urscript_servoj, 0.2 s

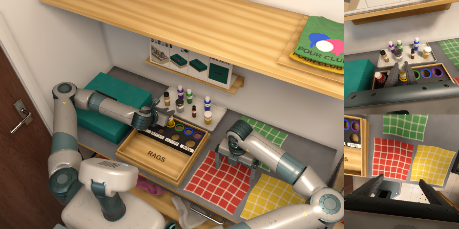R joints 100 48 -83 125 -76 98 -101, 476 -215 195, 0 0 -100, 0 -100 0, 128. L joints 93 46 -102 129 32 -78 93, 671 202 133, 79 0 -62, 0 -100 0, 22. Torso joints 626. Base. Camera -209 -431 1404, 52 37 -77, 51 -86 -7
servoj([1.7482, 0.8335, -1.4411, 2.1833, -1.3226, 1.7130, -1.7656]) # right
rq_move(0) # right
servoj([1.6264, 0.8104, -1.7883, 2.2487, 0.5625, -1.3668, 1.6172]) # left
rq_move(212) # left
set_torso([0.626])
set_base([0.000, 0.000, 0.0000])

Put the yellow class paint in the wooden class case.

servoj([1.6285, 0.8051, -1.8102, 2.2455, 0.5481, -1.3590, 1.6333]) # left
rq_move(217) # left
set_base([0.000, 0.000, -0.0002])
